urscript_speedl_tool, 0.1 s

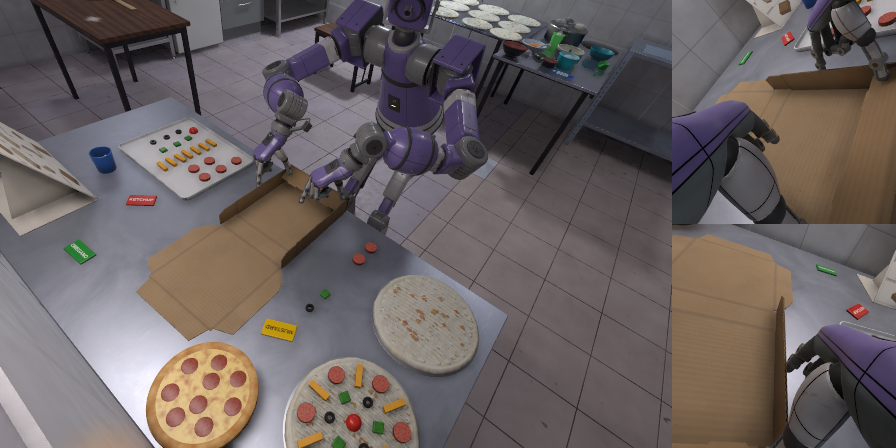R -106 704 835, 18 97 -13, -83 7 -56, 65, tips 13 -9 123, 19 98 126, 6 44 74, -10 40 66. L 45 670 727, 2 100 -2, 97 -1 23, 72, tips 16 12 123, 15 -107 123, 6 -43 74, -10 -40 66. Base. Camera 759, 9 72 68, 99 -12 0

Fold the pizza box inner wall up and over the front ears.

speedl(in_tool([0.000, 0.000, 0.000, 0.00, 0.00, 0.00]), a=5) # right
rq_move(87) # right
set_thumb([0.000, 0.000, 0.000]) # right
set_index([0.000, 0.000, 0.000]) # right
set_middle([0.000, 0.000, 0.000]) # right
set_ring([0.000, 0.000, 0.000]) # right
speedl(in_tool([0.095, 0.048, 0.000, 0.30, -0.05, -0.84]), a=5) # left
rq_move(63) # left
set_thumb([0.000, 0.000, 0.000]) # left
set_index([0.000, 0.000, 0.000]) # left
set_middle([0.000, 0.000, 0.000]) # left
set_ring([0.000, 0.000, 0.000]) # left
set_base([0.000, 0.000, 0.00])
